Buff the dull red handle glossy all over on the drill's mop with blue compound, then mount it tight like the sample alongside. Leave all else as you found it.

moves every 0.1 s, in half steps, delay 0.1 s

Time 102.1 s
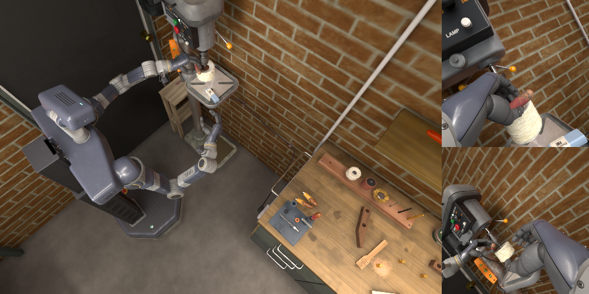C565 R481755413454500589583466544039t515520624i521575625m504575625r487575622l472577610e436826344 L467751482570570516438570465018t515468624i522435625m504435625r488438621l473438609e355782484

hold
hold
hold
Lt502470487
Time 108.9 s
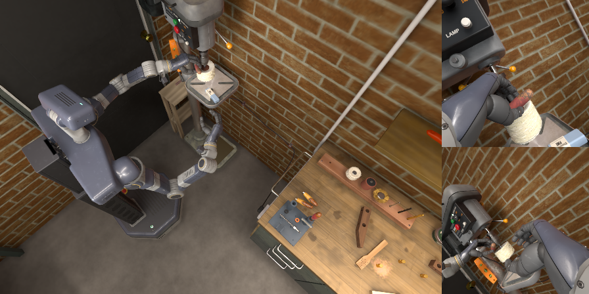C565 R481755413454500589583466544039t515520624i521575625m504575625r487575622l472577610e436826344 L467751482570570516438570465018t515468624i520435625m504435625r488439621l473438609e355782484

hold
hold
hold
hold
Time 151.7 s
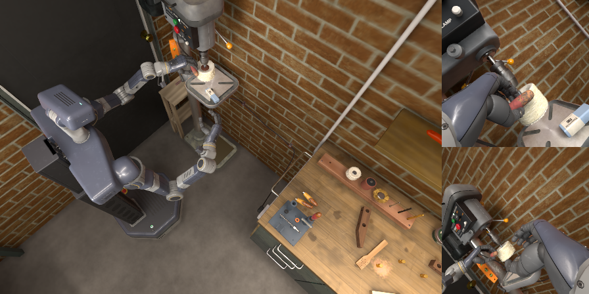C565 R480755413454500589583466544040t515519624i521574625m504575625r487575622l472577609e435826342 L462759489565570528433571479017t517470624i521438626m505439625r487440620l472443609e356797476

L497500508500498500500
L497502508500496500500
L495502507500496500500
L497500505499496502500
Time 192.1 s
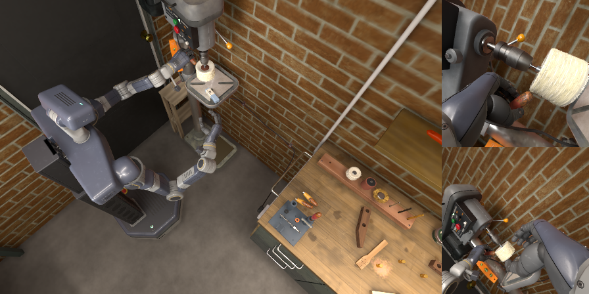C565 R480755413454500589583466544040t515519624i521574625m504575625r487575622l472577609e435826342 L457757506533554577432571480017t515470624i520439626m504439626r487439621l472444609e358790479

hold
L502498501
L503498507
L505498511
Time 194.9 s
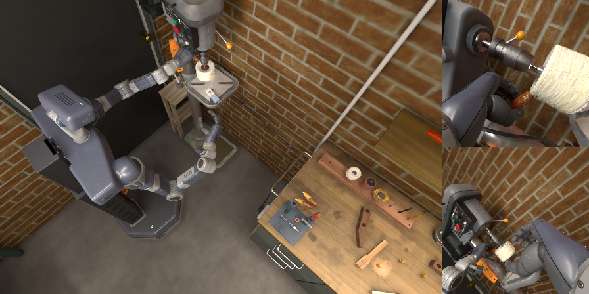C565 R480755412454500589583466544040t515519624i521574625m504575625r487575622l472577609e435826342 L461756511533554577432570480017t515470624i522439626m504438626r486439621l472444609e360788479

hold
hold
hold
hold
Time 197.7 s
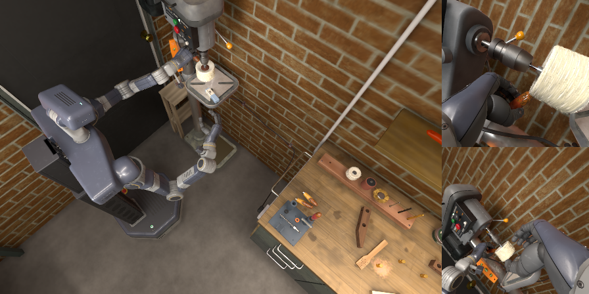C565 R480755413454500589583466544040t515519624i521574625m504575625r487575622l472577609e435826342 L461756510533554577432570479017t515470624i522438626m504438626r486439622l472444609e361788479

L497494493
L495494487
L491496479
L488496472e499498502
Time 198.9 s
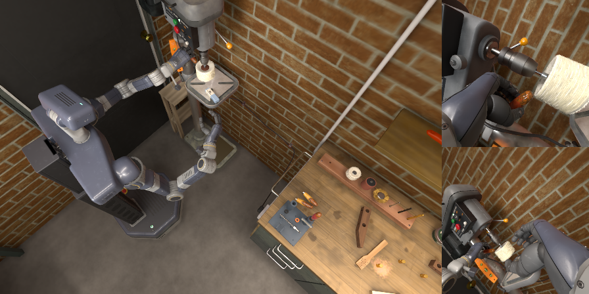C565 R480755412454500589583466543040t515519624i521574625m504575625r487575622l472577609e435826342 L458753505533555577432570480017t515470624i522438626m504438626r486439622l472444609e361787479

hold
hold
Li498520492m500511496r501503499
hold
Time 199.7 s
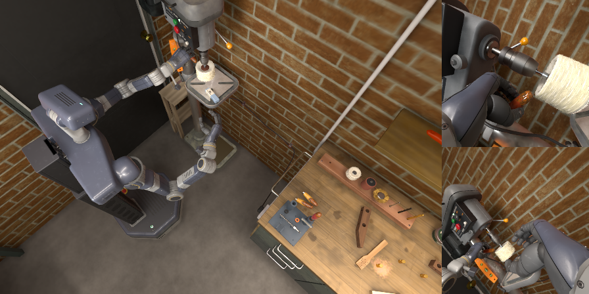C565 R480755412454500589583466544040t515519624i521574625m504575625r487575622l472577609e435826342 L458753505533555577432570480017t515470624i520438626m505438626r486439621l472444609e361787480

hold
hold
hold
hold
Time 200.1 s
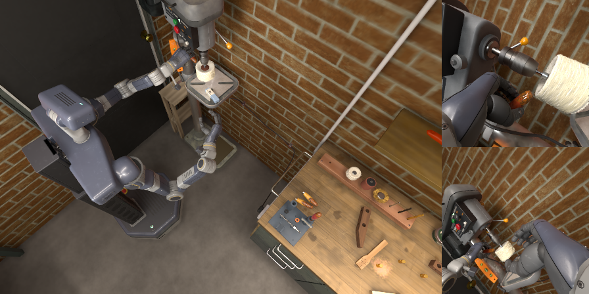C565 R480755412454500589583466544040t515519624i521574625m504575625r487575622l472577609e435826342 L458753505533555577432570480017t515470624i520438626m505438626r486439621l472444609e361787480

hold
hold
hold
hold
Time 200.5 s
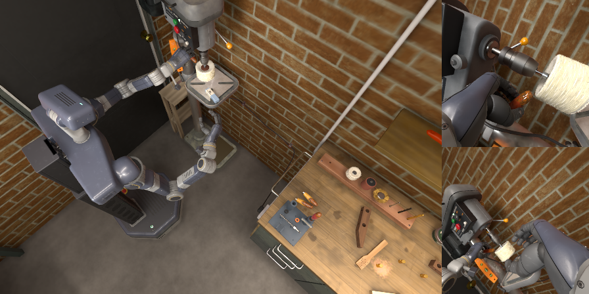C565 R480755412454500589583466544040t515519624i521574625m504575625r487575622l472577609e435826342 L458753505533555577432570480017t515470624i520438626m505438626r486439621l472444609e361787480

hold
hold
hold
hold
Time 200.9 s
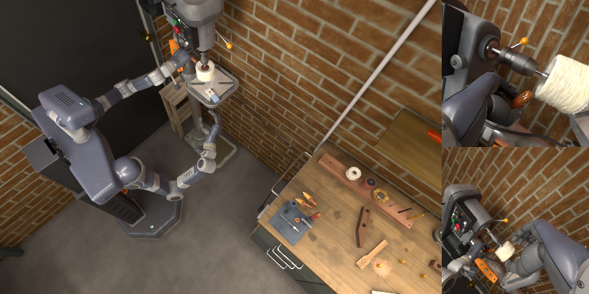C565 R480755412454500589583466544040t515519624i521574625m504575625r487575622l472577609e435826342 L458753505533555577432570480017t515470624i520438626m505438626r486439621l472444609e361787480

hold
hold
hold
hold
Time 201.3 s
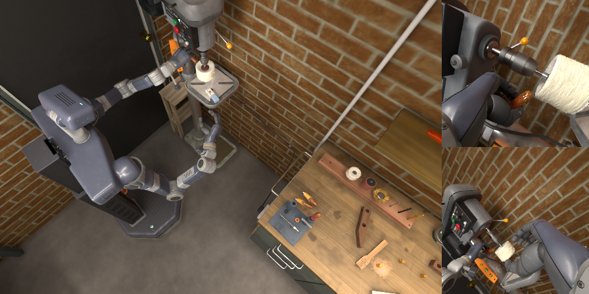C565 R480755412454500589583466544040t515519624i521574625m504575625r487575622l472577609e435826342 L458753505533555577432570480017t515470624i520438626m505438626r486439621l472444609e361787480

hold
Lt501467486m500511495
hold
hold
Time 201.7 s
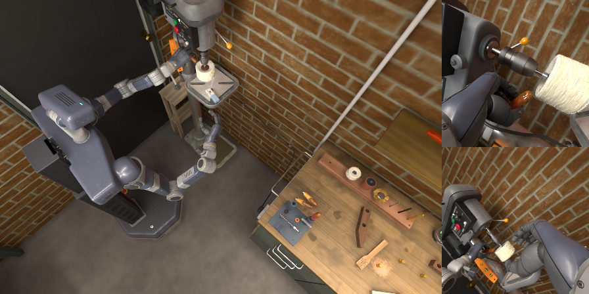C565 R480755412454500589583466544040t515519624i521574625m504575625r487575622l472577609e435826342 L458753505533555577432570480017t515470624i520438626m505438626r486439621l472444609e361787480

hold
hold
hold
hold
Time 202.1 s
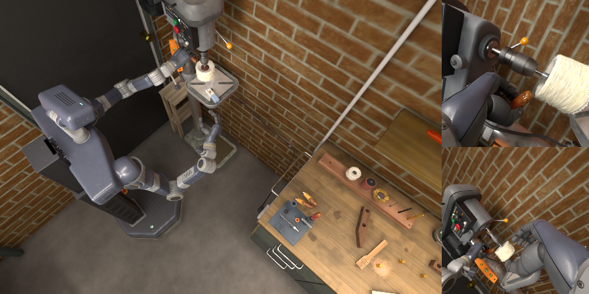C565 R480755412454500589583466544040t515519624i521574625m504575625r487575622l472577609e435826342 L458753505533555577432570480016t515470624i520438626m505438626r486439621l472444609e361787480

hold
hold
hold
hold
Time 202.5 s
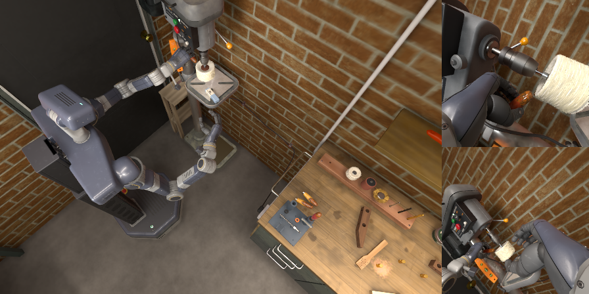C565 R480755412454500589583466544040t515519624i521574625m504575625r487575622l472577609e435826342 L458753505533555577432570480016t515470624i520438626m505438626r486439621l472444609e361787480

hold
hold
hold
hold
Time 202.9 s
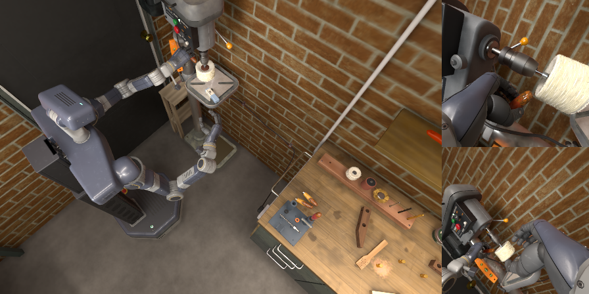C565 R480755412454500589583466544040t515519624i521574625m504575625r487575622l472577609e435826342 L458753505533555577432570480016t515470624i520438626m505438626r486439621l472444609e361787480

hold
hold
hold
hold
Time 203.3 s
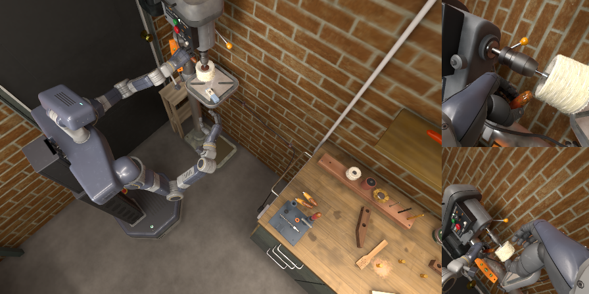C565 R480755412454500589583466544040t515519624i521574625m504575625r487575622l472577609e435826342 L458753505533555577432570480016t515470624i520438626m505438626r486439621l472444609e361787480

hold
hold
hold
hold
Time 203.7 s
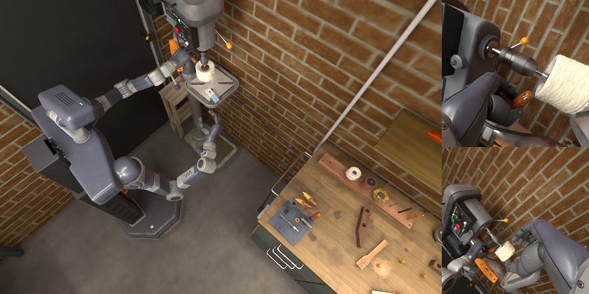C565 R480755412454500589583466544040t515519624i521574625m504575625r487575622l472577609e435826342 L458753505533555577432570480016t515470624i520438626m505438626r486439621l472444609e361787480

hold
hold
hold
hold
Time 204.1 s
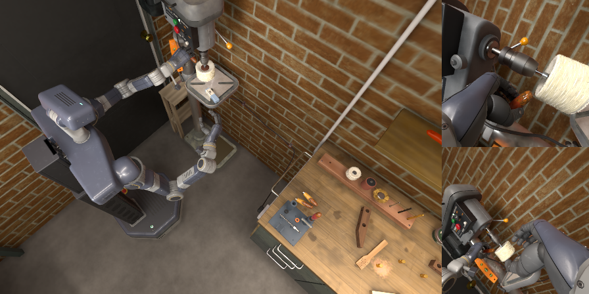C565 R480755412454500589583466544040t515519624i521574625m504575625r487575622l472577609e435826342 L458753505533555577432570480016t515470624i520438626m505438626r486439621l472444609e361787480

hold
hold
hold
hold
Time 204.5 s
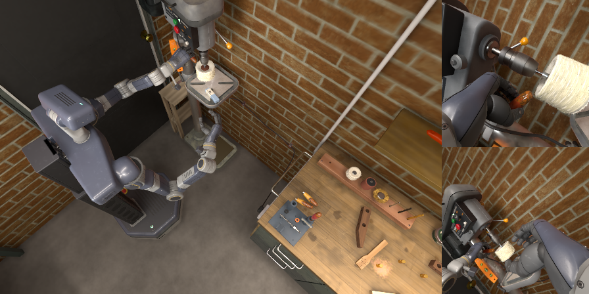C565 R480755412454500589583466544040t515519624i521574625m504575625r487575622l472577609e435826342 L458753505533555577432570480016t515470624i520438626m505438626r486439621l472444609e361787480

Rt500498500i500502500m500502500r500502500l501502500 L486494492
L470488484497500498500
R497498500498500499500 L444490478492496494500
R498500503497500498500 L424496476485492490500
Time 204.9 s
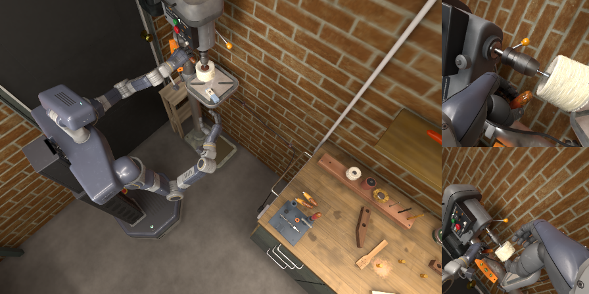C565 R481755413454500589583466544042t515518624i521576625m504576625r487576622l473578610e435826342 L455752503534555576433571479016t515470624i520438626m505438626r486439621l472444609e360787480

R498502510489502495500 L409506480479490485500e467532499
R497506518480502493500 L403514485474488482500e462538495
R499508526472502490500 L399520488472486480500e462544488
R500510532468504487500 L400522486472486480500t501468486m500512494r501504499e465544483
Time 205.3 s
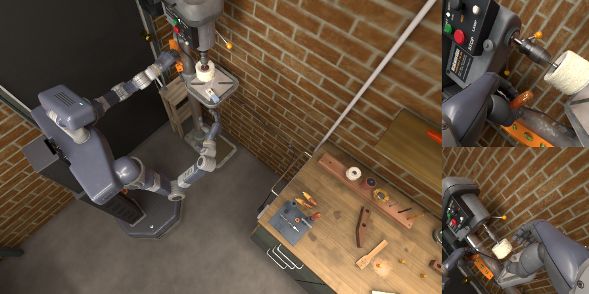C565 R480756415454509589583467546043t515518624i521576625m504577625r487577622l473579610e438825342 L438753499535562570442574465016t515470624i520438626m505438626r486439621l472444609e353794479

R499510533466504486500 L406520488473488483500e470540484
R497510535466504486500 L415520489474490484500e474534484
R497510535466504486500 L439514494482492487500
R497510535466504486500 L462508495490494493500
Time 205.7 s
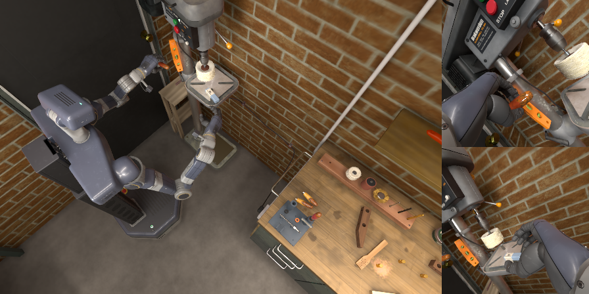C565 R481760422459535584581471551043t515518624i521576625m504577625r487577622l473579610e448818342 L418758495539569561456572446016t515470624i520438626m504439626r487439621l472444609e346803475

R499510536465504487500e547454506 L482502497494496498500
R500512534465504487500
R499512533466504486500 L498498499
R496512537466504486500
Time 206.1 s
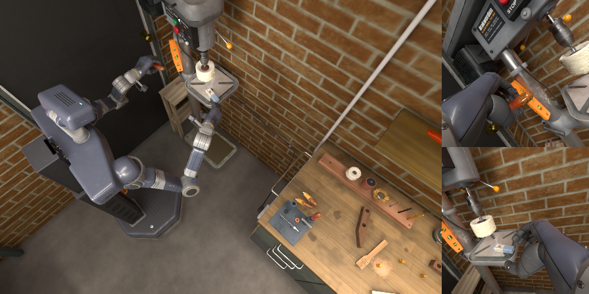C565 R481764430466559573579477556043t515518624i521576625m504577625r487577622l473579610e458808344 L413759495540571558460571441016t515470624i520438626m504439626r487439621l472444609e344805474

R496510537466504486500
R496512537466504486500
R496512537466504486500
R498512538466504486500
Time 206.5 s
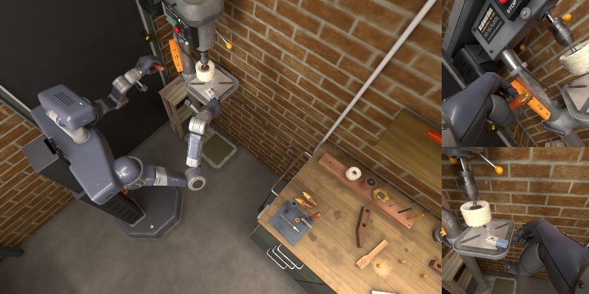C565 R481767437475579556579483559043t515518624i521576625m504577625r487577622l473579610e466797350 L413759495540571558460570441016t515470624i520438626m504439626r487439621l472444609e345805474

R498514538466504486500
R496514537468504487500
R496514537468504487500
R498514538466504486500e504440549
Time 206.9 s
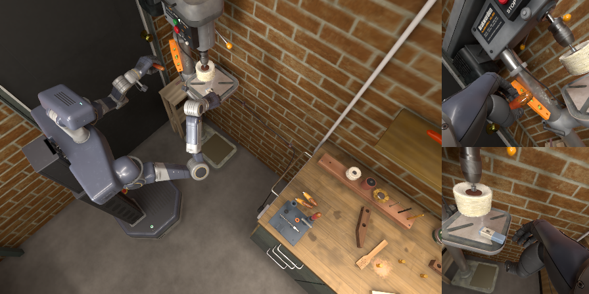C565 R481771445485593534579490560043t515518624i521576625m504577625r487577622l473579610e469785359 L413759495539571558460570441016t515470624i520438626m504439626r487439621l472444609e345805474

R498514540466504486500e499440550
R498516540468504487500
R504524547474502489500
R513534555481502492500
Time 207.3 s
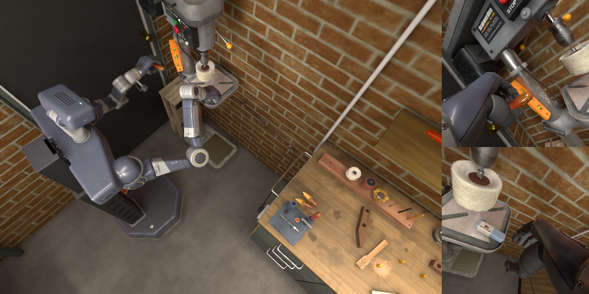C565 R481775453496599510580497560043t515518624i521576625m504577625r487577622l473579610e469773370 L413759495539571558460570441016t515470624i520438626m504439626r487439621l472444609e344805474

R521542564491502496500
R526546567497500498500
R521540554
R515526538
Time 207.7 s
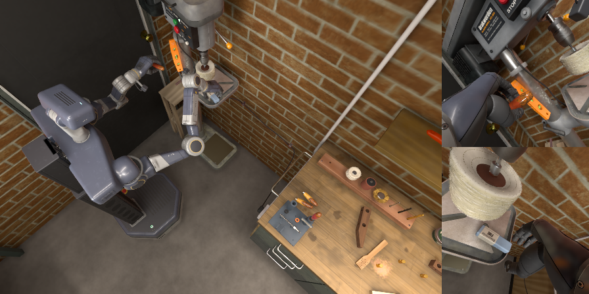C565 R486784466500600499581501559043t515518624i521576625m504577625r487577622l473579610e464769381 L413759495539571558460570441016t515470624i520438626m504439626r487439621l472444609e344805474

R506512519
R501504506
hold
hold
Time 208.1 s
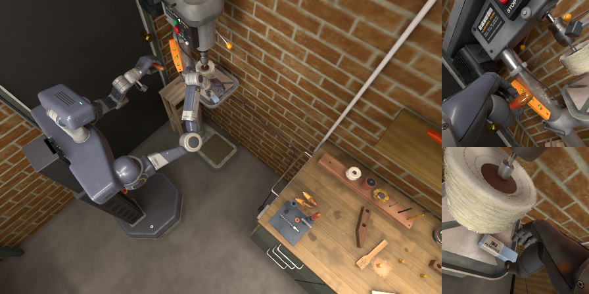C565 R488788472500600500581500559043t515518624i521576625m504577625r487577622l473579610e461769384 L413759495540571558460570441016t515470624i520438626m504439626r487439621l472444609e344805474

hold
hold
hold
L501500496
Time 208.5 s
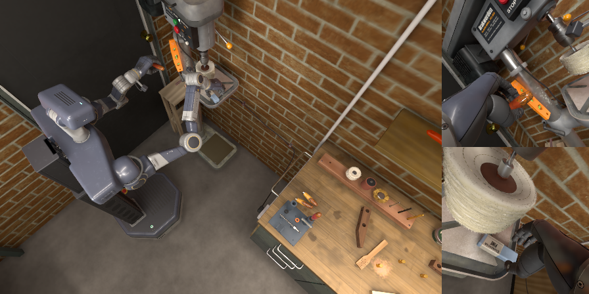C565 R488788472500600500581500559043t515518624i521576625m504577625r487577622l473579610e461769384 L413759495540571558460570441016t515470624i520438626m504439626r487439621l472444609e344805474

hold
hold
hold
hold
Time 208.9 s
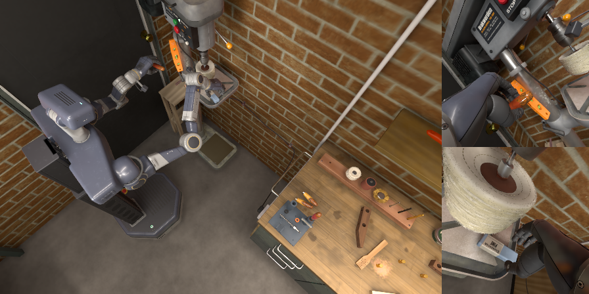C565 R488788472500600500581500559043t515518624i521576625m504577625r487577622l473579610e461769384 L413759495540571558460570441016t515470624i520438626m504439626r487439621l472444609e345805474

hold
hold
hold
hold
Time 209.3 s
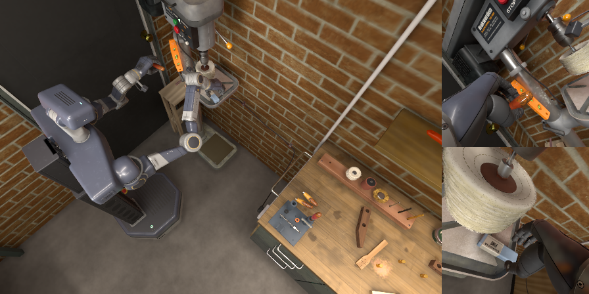C565 R488788472500600500581500559043t515518624i521576625m504577625r487577622l473579610e461769384 L413759495540571558460570441016t515470624i520438626m504439626r487439621l472444609e345805474

hold
R497504500
R495510504
R493520507
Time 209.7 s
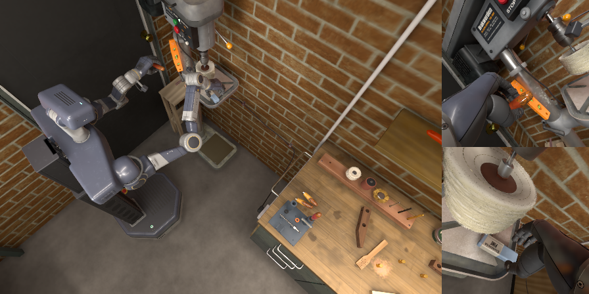C565 R488788472500600500581500559043t515518624i521576625m504577625r487577622l473579610e461769384 L413759495540571558460570441016t515470624i520438626m504439626r487439621l472444609e345805474

R491526509t500504500i500496500m500496500r500495500l500497500
R494526505t500505500m500495500
R497524500t500505500i500496500m500495500r500494500l500497500
R498518499t500504500i500496500m500495500r500494500l500497500
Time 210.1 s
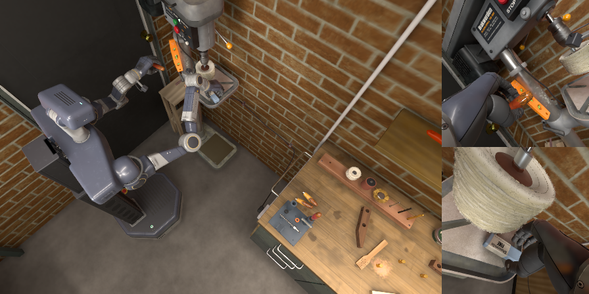C565 R486793474500600500581500559037t515520624i521573625m504573625r487573622l473576609e460772385 L413759495540571558460570441016t515470624i520438626m504439626r487439621l472444609e345805474

R500510497t500504500i500496500m500495500r500494500l500497500
Ri500496500m500495500r500494500l500496500
Rt500504500i500496500m500495500r500494500l500496500
Rt500499500i500496500m500495500r501500500l500496500
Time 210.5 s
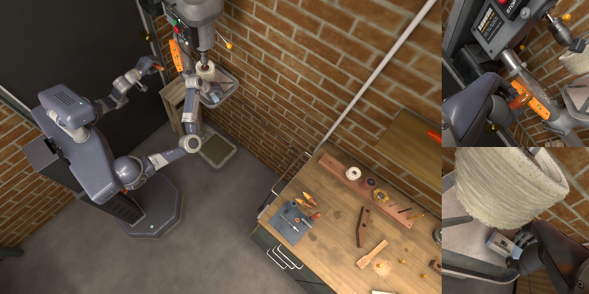C565 R486796474500600500581500559028t515524624i521568625m504568625r487566622l473573609e460774385 L413759495540571558460570441016t515470624i520438626m504439626r487439621l472444609e345805474

Ri500498500m500500499l500495500
Rt500513497i500495499m500497499r500497499l500493500
Rt502528492i499490497m500495498r500496499
Rt503535487i499485495m500491497r500495498
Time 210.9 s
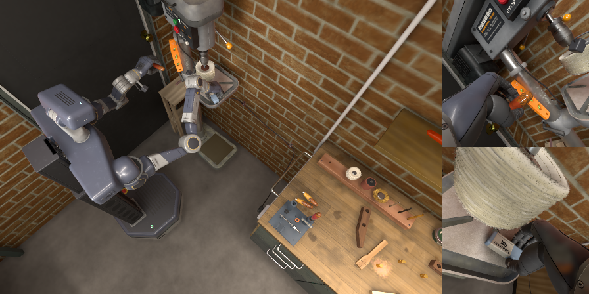C565 R486796474500600500581500559027t515524624i521566625m504566625r488565622l473566610e460774385 L413759495540571558460570441016t515470624i520438626m504439626r487439621l472444609e345805474

Ri499484494m501490496r501495498 Lt500468487r500505498
Rt502533487i500481494m501489496l500499500
hold
Rt501532487r500496499
